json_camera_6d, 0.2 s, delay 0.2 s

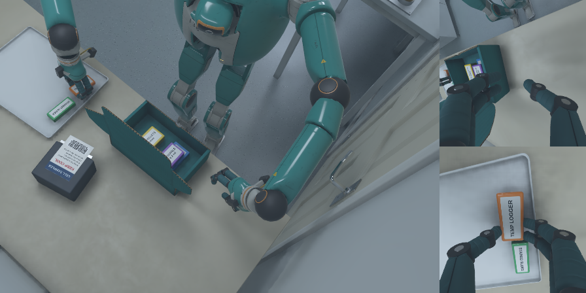R -436 -179 1206, -18 42 89, 74 65 -16, 30, tips 0 -25 145, 12 22 147, -12 23 146. L 7 113 1075, -45 -6 89, 39 88 26, 34, tips 0 26 146, 12 -25 146, -12 -25 147. Base. Camera 1963, 17 -42 -89
{"right": {"position": [-0.436, -0.179, 1.206], "rotation": [0.649, -0.629, 0.428, 0.740, 0.652, -0.165], "gripper": 0.030, "thumb": [0.000, -0.025, 0.145], "index": [0.012, 0.022, 0.147], "middle": [-0.012, 0.023, 0.146]}, "left": {"position": [0.007, 0.113, 1.075], "rotation": [0.804, -0.461, 0.374, 0.387, 0.885, 0.260], "gripper": 0.034, "thumb": [0.000, 0.026, 0.146], "index": [0.012, -0.025, 0.146], "middle": [-0.012, -0.025, 0.147]}, "base": [0.000, 0.000, 0.000]}

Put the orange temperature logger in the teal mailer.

{"right": {"position": [-0.404, -0.195, 1.138], "rotation": [0.641, -0.639, 0.425, 0.749, 0.642, -0.164], "gripper": 0.015, "thumb": [0.000, -0.001, 0.136], "index": [0.012, 0.003, 0.140], "middle": [-0.012, 0.005, 0.140]}, "left": {"position": [0.007, 0.113, 1.075], "rotation": [0.804, -0.462, 0.374, 0.387, 0.885, 0.260], "gripper": 0.033, "thumb": [0.000, 0.026, 0.146], "index": [0.012, -0.026, 0.147], "middle": [-0.012, -0.025, 0.146]}, "base": [0.000, 0.000, 0.000]}
